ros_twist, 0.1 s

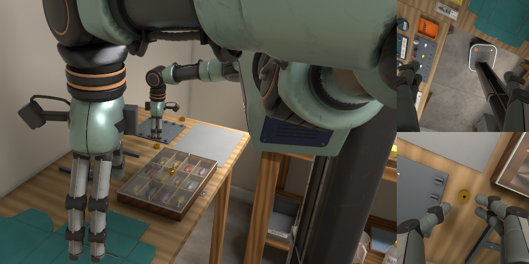R 370 -611 58, 0 0 -100, -7 100 0, 38, tips 0 -28 145, 12 27 147, -12 27 147. L 315 325 461, 0 0 -100, 0 -100 0, 126, tips 0 75 145, 12 -74 147, -12 -74 147. Base. Camera 204 697 763, 0 -89 -46, -100 -4 7

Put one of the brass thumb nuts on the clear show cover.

right_twist: {linear: {x: 0.003, y: 0.005, z: -0.019}, angular: {x: 0.00, y: 0.00, z: 0.00}}
right_gripper: {position: 0.038}
right_thumb: {thumb_x: 0.000, thumb_y: 0.000, thumb_z: 0.000}
right_index: {index_x: 0.000, index_y: 0.000, index_z: 0.000}
right_middle: {middle_x: 0.000, middle_y: 0.000, middle_z: 0.000}
left_twist: {linear: {x: 0.000, y: 0.000, z: 0.000}, angular: {x: 0.00, y: 0.00, z: 0.00}}
left_gripper: {position: 0.126}
left_thumb: {thumb_x: 0.000, thumb_y: 0.000, thumb_z: 0.000}
left_index: {index_x: 0.000, index_y: 0.000, index_z: 0.000}
left_middle: {middle_x: 0.000, middle_y: 0.000, middle_z: 0.000}
cmd_vel: {linear: {x: 0.000, y: 0.000}, angular: {z: 0.00}}
